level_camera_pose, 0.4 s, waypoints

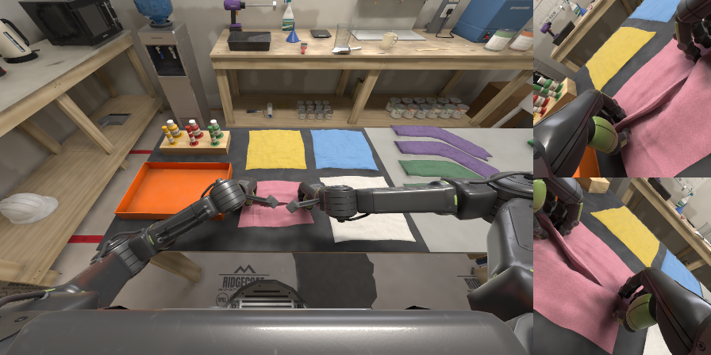R 127 540 304, -2 100 1, -17 -2 99, 20, tips 16 33 123, 21 61 125, 4 75 125, -12 64 122, -28 66 110. L -56 541 318, 0 100 1, -18 1 -98, 12, tips 16 -36 122, 21 -60 123, 4 -67 124, -12 -63 122, -28 -65 109. Base. Head 0 52. Camera 554, 0 79 61, 100 0 0
R532635326498600501483498599020t500500500i500500500m500500500r500500500l500500500 L486635330500600501482501402012t500500500i500500500m500500500r500500500l500500500 B500500500 E500500

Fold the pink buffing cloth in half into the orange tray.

R532636326498600500483499599021t500497500m500496500r500498500l500499500 L486636330500600501482501402077t499540502i500467501m500473501r500475500l500475500
